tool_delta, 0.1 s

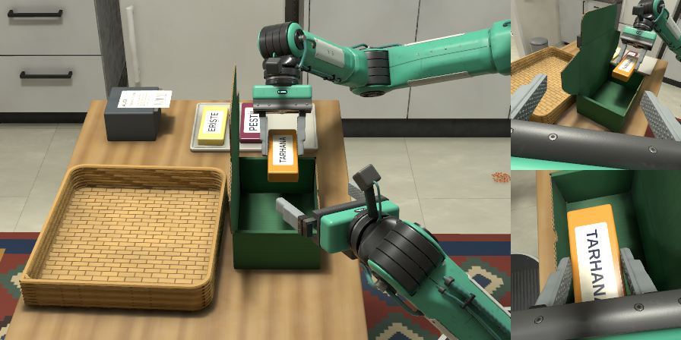R 41 862 1304, 0 76 -65, -100 1 1, 56. L 84 719 958, -45 20 87, 89 9 44, 110. Base. Camera 999, -1 57 82, 100 1 0

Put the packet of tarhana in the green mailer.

R533505534500500500498 L500500500500500500500 B500500500
